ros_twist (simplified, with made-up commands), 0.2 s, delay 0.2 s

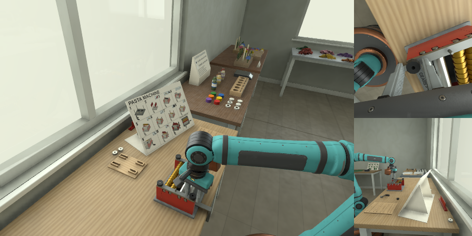R 478 100 115, 0 0 -100, 99 -16 0, 34. Base. Camera 358 576 740, 34 -78 -53, -90 -43 6

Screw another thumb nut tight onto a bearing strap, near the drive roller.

twist: {linear: {x: -0.001, y: 0.000, z: 0.000}, angular: {x: 0.00, y: 0.01, z: 1.96}}
gripper: {position: 0.034}
cmd_vel: {linear: {x: 0.000, y: 0.000}, angular: {z: 0.00}}
